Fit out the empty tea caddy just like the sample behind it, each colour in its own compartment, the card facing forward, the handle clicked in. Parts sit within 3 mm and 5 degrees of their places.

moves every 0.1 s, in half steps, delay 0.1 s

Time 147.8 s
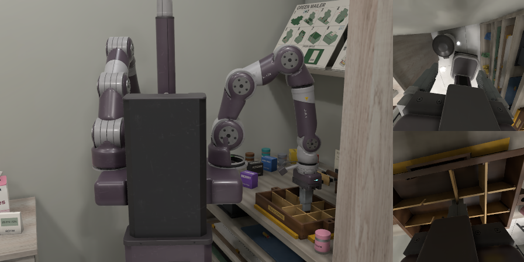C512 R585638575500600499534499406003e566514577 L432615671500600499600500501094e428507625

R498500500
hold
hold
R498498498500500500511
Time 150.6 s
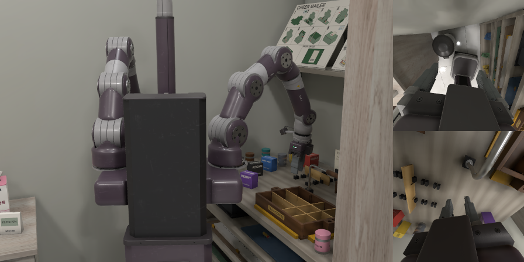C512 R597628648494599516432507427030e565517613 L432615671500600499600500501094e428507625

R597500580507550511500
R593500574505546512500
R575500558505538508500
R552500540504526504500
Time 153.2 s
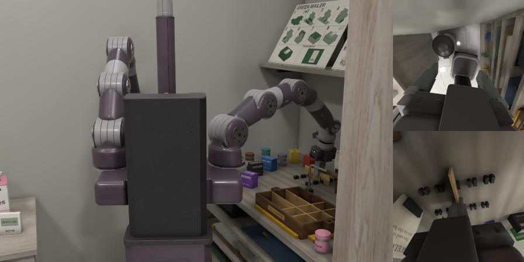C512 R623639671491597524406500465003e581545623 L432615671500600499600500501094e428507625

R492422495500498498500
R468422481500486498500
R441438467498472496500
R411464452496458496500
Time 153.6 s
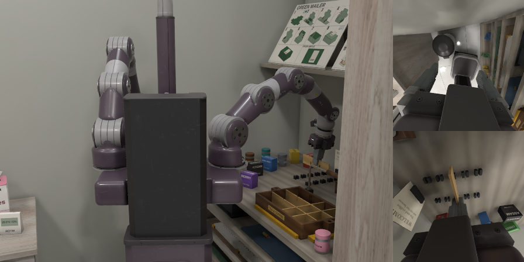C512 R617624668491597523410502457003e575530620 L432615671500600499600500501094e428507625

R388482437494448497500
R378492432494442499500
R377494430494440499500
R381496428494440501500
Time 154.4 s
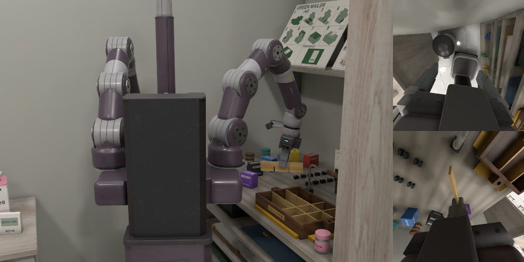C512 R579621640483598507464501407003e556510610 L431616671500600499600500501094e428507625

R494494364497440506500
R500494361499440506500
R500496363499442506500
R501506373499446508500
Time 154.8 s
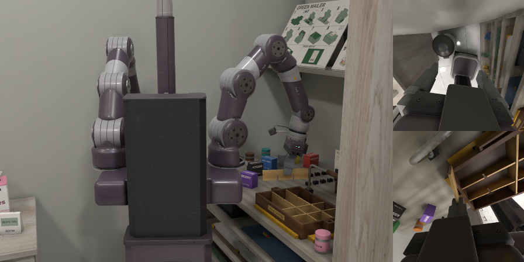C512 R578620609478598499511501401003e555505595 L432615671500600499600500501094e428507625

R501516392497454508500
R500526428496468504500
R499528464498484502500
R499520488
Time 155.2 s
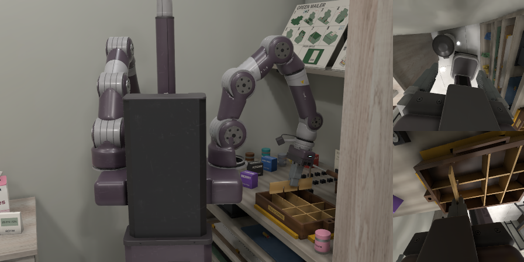C512 R578624593475597493533501406003e559507590 L432615671500600499600500501094e428507625

hold
R498500498
hold
hold
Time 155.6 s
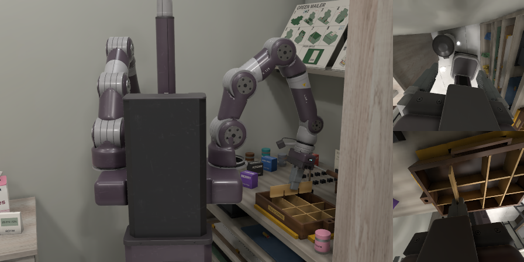C512 R578626593475597492534501406003e561509590 L432615671500600499600500501094e428507625

R498506498500498498500
R498514500
R496514500500498498500
R498508500
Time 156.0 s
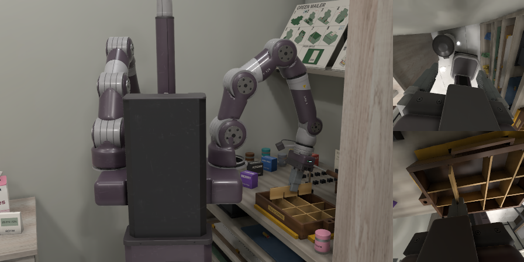C512 R578628593476597492535500406003e562509590 L432615671500600499600500501094e428507625

R498502500
R498500502
hold
hold
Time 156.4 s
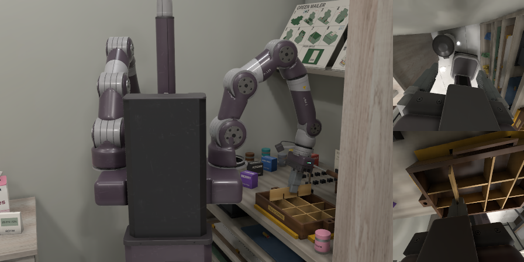C512 R578629593476597491535500406003e562510591 L432615671500600499600500501094e428507625

R499500494
R501500490
hold
hold
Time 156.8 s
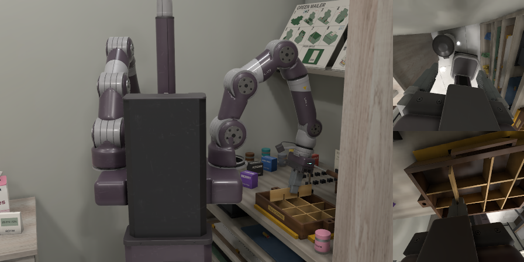C512 R578629592476597492535500406003e563510590 L432615671500600499600500501094e428507625

R496500502
R495500506
R496502504
R500502498
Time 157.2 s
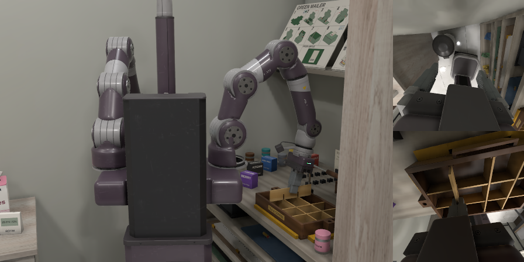C512 R578629593477597491535500406003e563510591 L432615671500600499600500501094e428507625

R500504496
hold
R498502498
hold
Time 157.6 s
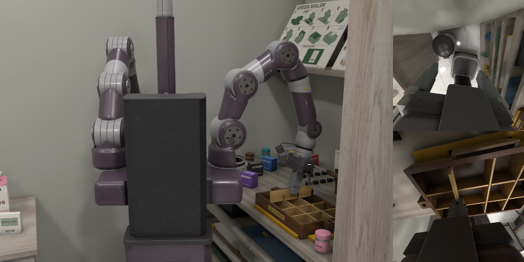C512 R578630593476597492535500406003e564511591 L432615671500600499600500501094e428507625

hold
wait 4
R498506498
R498516498
R500526500
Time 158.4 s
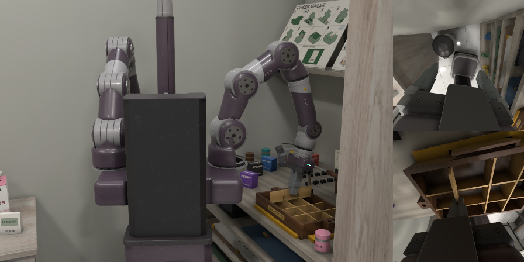C512 R578631593476597492535500406003e564512591 L432615671500600499600500501094e428507625

R500532500
R500526500
R500516498
R498506498
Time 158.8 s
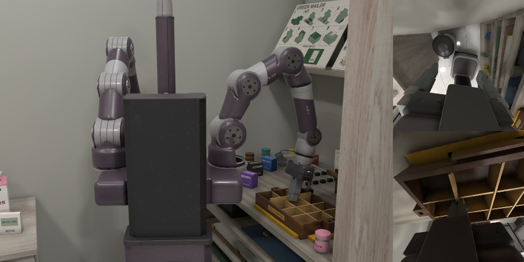C512 R578637593476597491535500406003e568516592 L432615671500600499600500501094e428507625

hold
hold
hold
R500498500500500500511
hold
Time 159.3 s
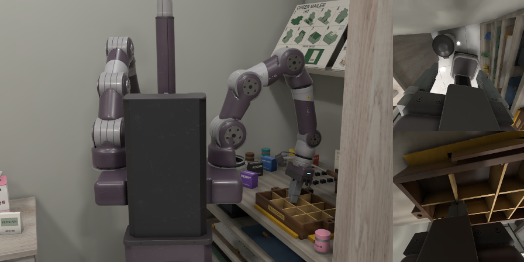C512 R578638593477597492535500406003e569517592 L432615671500600499600500501094e428507625

R498498498
hold
hold
hold
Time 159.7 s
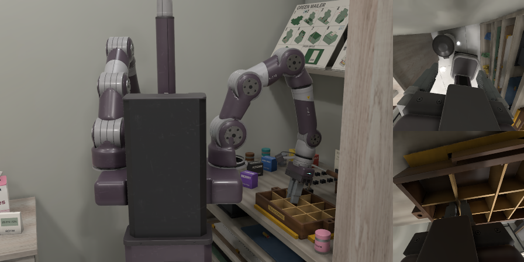C512 R578638593476597491535500406014e569517592 L432615671500600499600500501094e428507625

R498482498
R498464502
R499448516502498498500
R499446538506496495500
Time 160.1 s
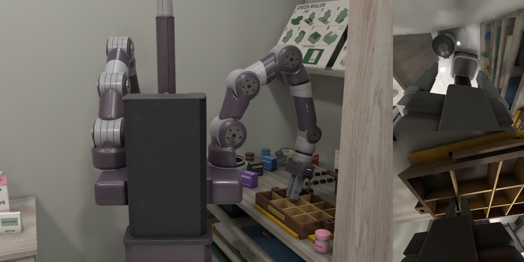C512 R578632595477597492535500406014e564512592 L432615671500600499600500501094e428507625

R502460572509494491500
R503482600513492489540
R504494618515490487540
R505500624517488484540
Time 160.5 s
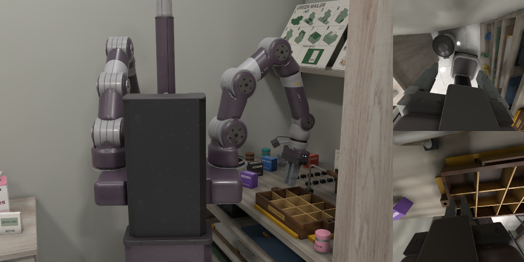C512 R579627610484599497540504408029e559509597 L431615671500600499600500501094e428507625

R505500626519488484523
R505500626519490484500
R505498628519490482500
R503498628517488482500
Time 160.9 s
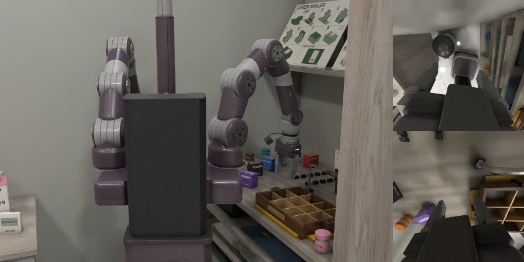C512 R580627640497600508549509413067e554511610 L432615671500600499600500501094e428507625

R503498628517488482500
R505498628517488482500
R505498628517488482500
R503498626517490482500
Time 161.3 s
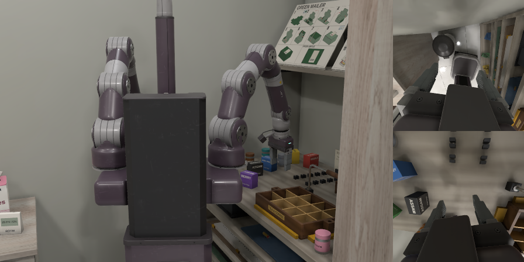C512 R581627663506598516556510418067e552514619 L432615671500600499600500501094e428507625

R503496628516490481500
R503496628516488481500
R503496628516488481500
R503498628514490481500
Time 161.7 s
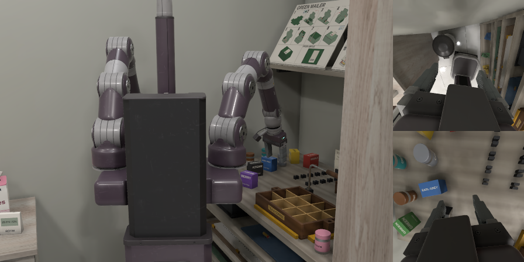C512 R582626689517595527564510424067e549520630 L431615671500600499600500501094e428507625

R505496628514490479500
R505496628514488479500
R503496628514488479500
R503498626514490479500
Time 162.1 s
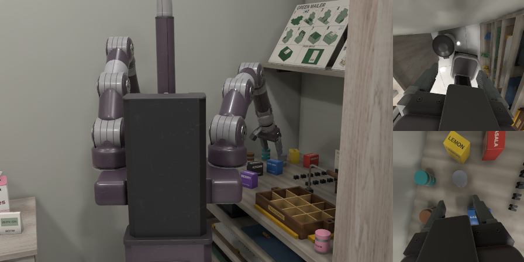C512 R583626716528589536571507430067e546531641 L431615671500600499600500501094e428507625

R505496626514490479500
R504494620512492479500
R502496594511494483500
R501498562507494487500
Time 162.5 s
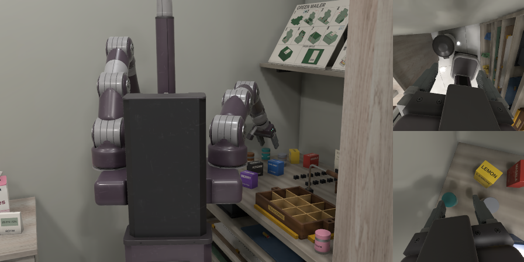C512 R584625741537582544575501434067e543550652 L431615671500600499600500501094e428507625

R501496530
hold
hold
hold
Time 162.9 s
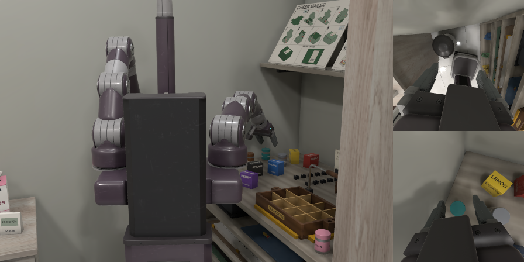C512 R584625747539579546577500436067e542560656 L432615671500600499600500501094e428507625

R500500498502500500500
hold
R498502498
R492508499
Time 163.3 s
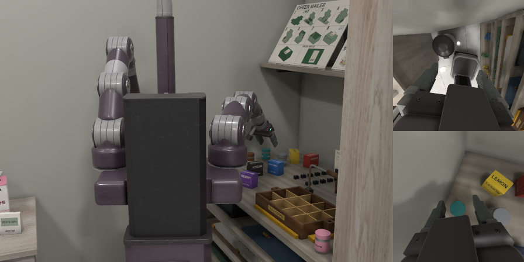C512 R584625747539579547577500436067e542560656 L431615671500600499600500501094e428507625

R488520499
R488530499502500498500
R490528499
R494518499
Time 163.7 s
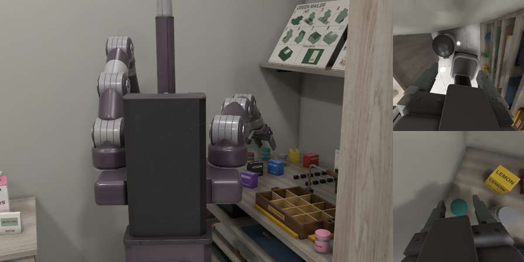C512 R582631747540578547577500436067e541563656 L431615671500600499600500501094e428507625

R498508498
hold
hold
R500498496
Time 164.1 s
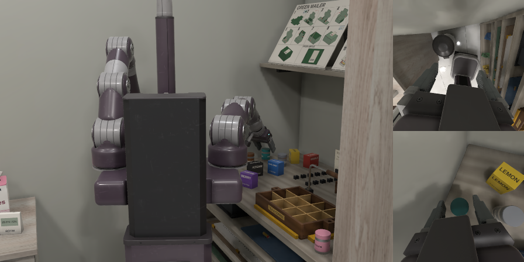C512 R582632748540578548577500436067e541565656 L431615671500600499600500501094e428507625

R500498496500500500472
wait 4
R498498496500500500496
hold
hold
hold
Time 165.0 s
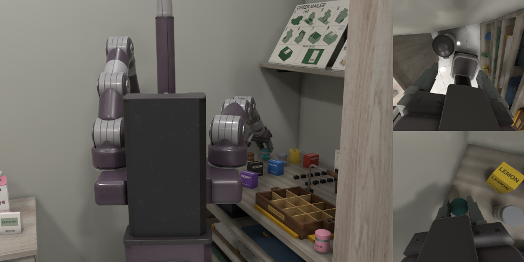C512 R582633747540578548577500436042e541565656 L431615671500600499600500501094e428507625

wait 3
R498480496
R497460494
R499434486500502502500
R500422472501504506500
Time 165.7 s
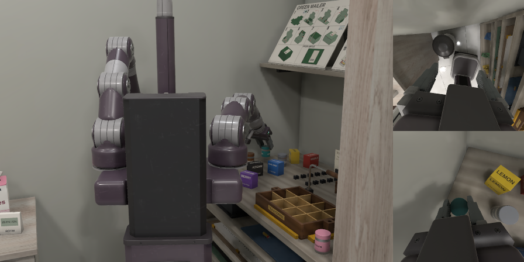C512 R582628747540578547577500436042e541562656 L432616671500600499600500501094e428507625

R501432440501508512500
R500452408500514518500
R502470383500518524500
R501478371500518526500
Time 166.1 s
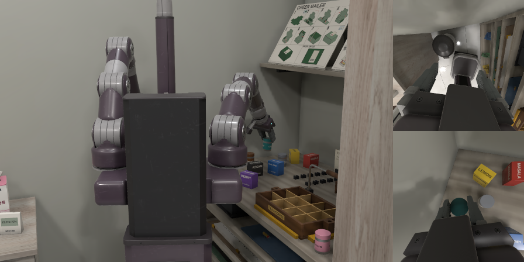C512 R583616734536581546572508431042e542541649 L431615671500600499600500501094e428507625

R502482367500518526500e514406433 Le500504502
R503482369500520526500
R503482371500522524500
R503484369498522522500
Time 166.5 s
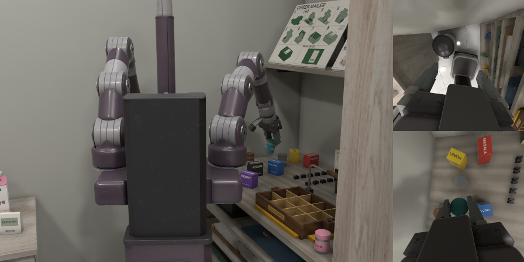C512 R583613707526586543559521422042e544521634 L432615671500600499600500501094e428507625

R505482369497522516500
R507482369497524510500
R507480369495526506500
R506482367494526505500
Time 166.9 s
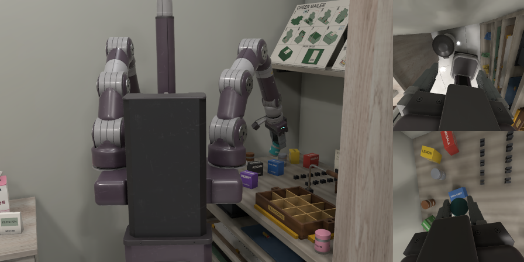C512 R584609681524589539543526414042e544509619 L432615671500600499600500501094e428507625

R506484367496526504500
R509486369496526502500
R509490369496526502500
R510498367498526500500
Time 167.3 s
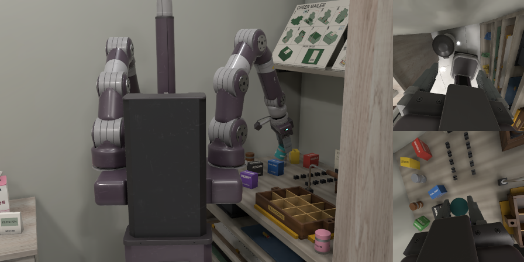C512 R586606654528590532527525407042e540502604 L431615671500600499600500501094e428507625

R510506367498526496500
R512510364497526494500
R512512364495528492500
R514512360495528492500
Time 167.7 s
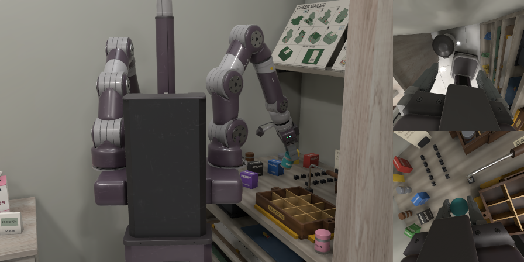C512 R587608629536590526510524403042e535498592 L431615671500600499600500501094e428507625

R516510358493530489500
R516510356489530485500
R515510354482532483500
R513512354477534484500
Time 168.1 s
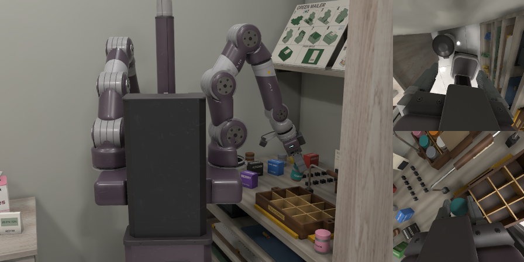C512 R590610601547587513492519402042e532498585 L431615671500600499600500501094e428507625

R511510354473534484500e525506484
R508510357473534488500
R506510363479532490500
R507510371483530491500
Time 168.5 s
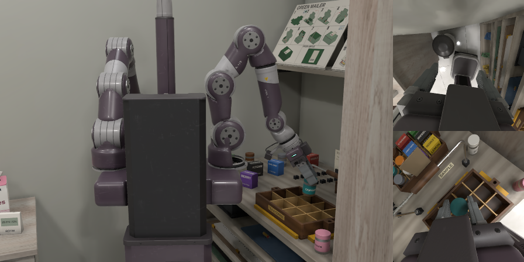C512 R592612573555583488471505404042e536499581 L431615671500600499600500501094e428507625

R505508397489524493500
R502504430494516497500
R501500462496508498500
hold
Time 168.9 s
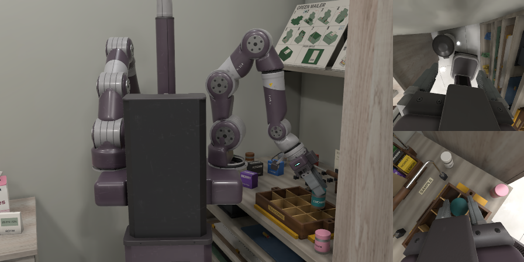C512 R593614554555579475458501409042e541502574 L432615671500600499600500501094e428507625

hold
hold
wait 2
R500500500
hold
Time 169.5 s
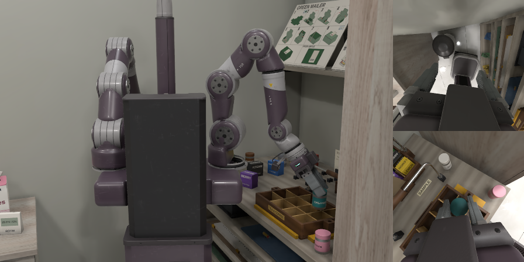C512 R593614553555579474457500409042e542502574 L431615671500600499600500501094e428507625

hold
hold
R502510498
R504524498
R504544496
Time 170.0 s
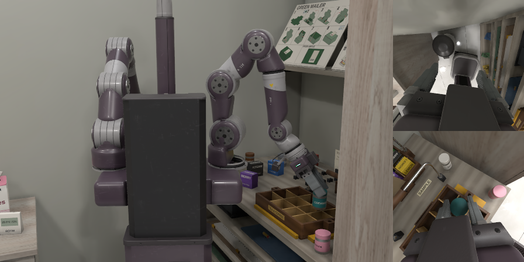C512 R593615553555579474458500409042e543503573 L431615671500600499600500501094e428507625

R504560498
R502560498
R498550500
R498530500
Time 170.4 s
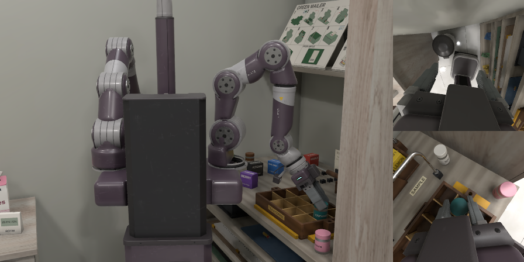C512 R594626553555579474457500410042e556512570 L432615671500600499600500501094e428507625

R498514500500500498510
R498504498500500498507
hold
hold
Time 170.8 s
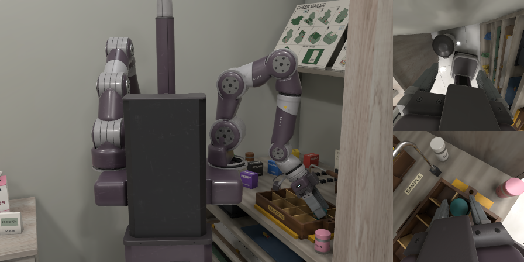C512 R594631553556579474458500409049e560516568 L432615671500600499600500501094e428507625

hold
hold
R498498500500500500490
hold
hold
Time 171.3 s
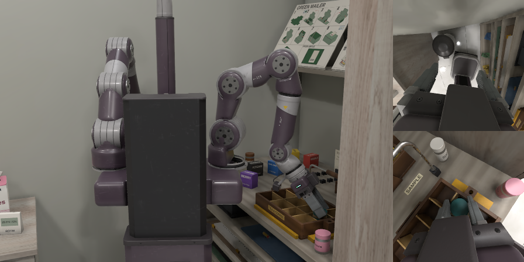C512 R594631553556579474457500409042e560516568 L432615671500600499600500501094e428507625

hold
R500498500500500500496
R500496500
hold
R498494498
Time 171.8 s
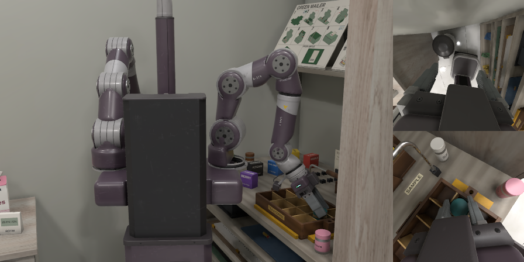C512 R594631553556579474457500409042e560516569 L432615671500600499600500501094e428507625

hold
hold
hold
R500500498
R500502498500500502500
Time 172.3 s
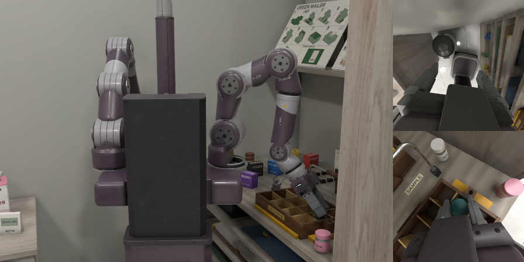C512 R594630553556579474458500409042e559516568 L432615671500600499600500501094e428507625

R498504498498500502500
R498502498498500502510
R498502500500500500507
R500500500500500500500
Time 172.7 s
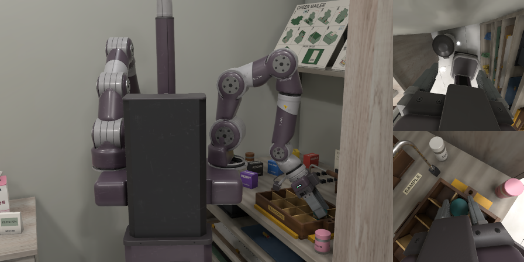C512 R594631552555579473457499409050e560516569 L432615671500600499600500501094e428507625

hold
hold
hold
R498482500
R496464502
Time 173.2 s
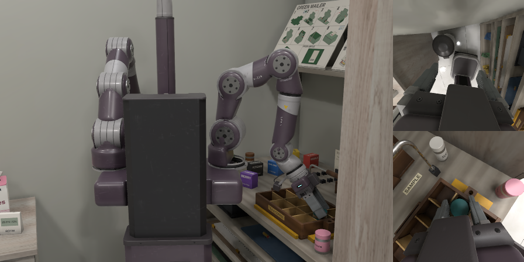C512 R594631552555579473457499410049e560516569 L432615671500600499600500501094e428507625

R496450518500496502500
R494450543503490506500
R493468579507484509500e452462546
R491488607511476513535e462480549
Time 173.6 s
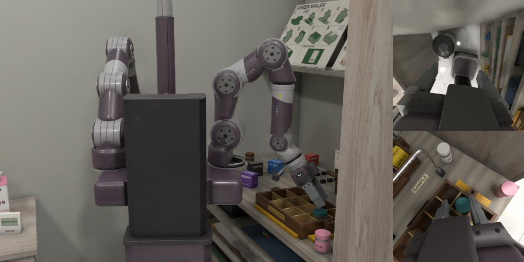C512 R594622557554580475460498408049e552508573 L431615671500600499600500501094e428507625

R491502625518470517500e474486542
R489506631524468520500e481490534
R488506634526468522500
R484506634522468526500
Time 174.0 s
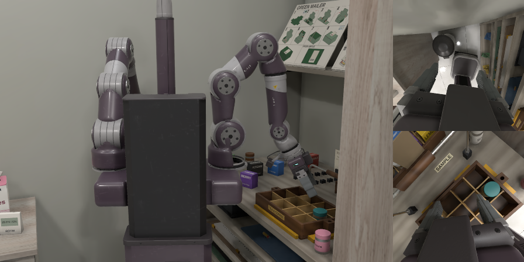C512 R592622585546589497480507402084e545504584 L431615671500600499600500501094e428508624

R483504632514468527500e508502541
R483504630506470524500e516502549
R485504630502472520500e528502564 Le500500504
R483504632498472520500e529506574 Le500504500
